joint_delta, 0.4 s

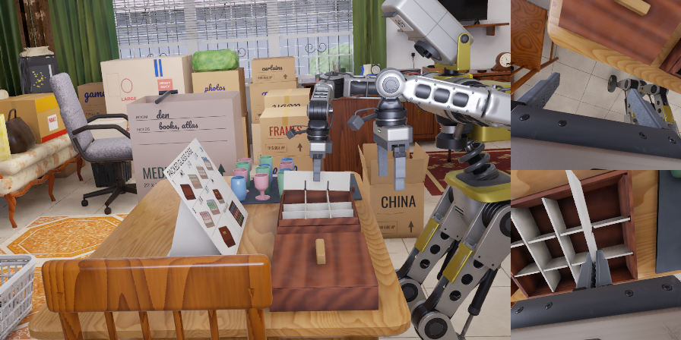R joints 95 18 -100 93 -89 82 -96, 450 -32 891, 6 -2 -100, -17 -98 0, 3. L joints 121 82 -105 97 -84 105 -166, 377 460 1012, 0 0 -100, -3 -100 0, 110. Torso joints 362. Base. Camera 763 1634 1354, -7 -97 -25, -99 9 -6

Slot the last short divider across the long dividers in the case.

R492500495498491491501497 B500500500
